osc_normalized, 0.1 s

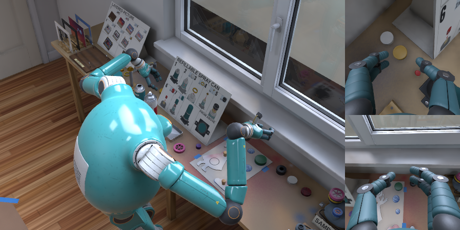R 553 -166 307, 81 29 -51, 34 -94 0, 30, tips 0 -24 146, 12 23 146, -12 23 147. L 351 587 72, 51 -24 -83, -55 -83 -9, 58, tips 0 38 146, 12 -37 147, -12 -37 147. Base. Camera -293 -1191 1562, 28 68 -68, 92 -39 -1

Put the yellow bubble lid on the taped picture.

[0.000, 0.000, 0.000, 0.000, 0.000, 0.000, 0.52, 0.000, 0.000, 0.000, 0.000, 0.000, 0.000, 0.000, 0.000, 0.000, 0.001, 0.004, -0.011, 0.000, 0.000, 0.000, 0.08, 0.000, 0.000, 0.000, 0.000, 0.000, 0.000, 0.000, 0.000, 0.000, 0.000, 0.000, 0.000]
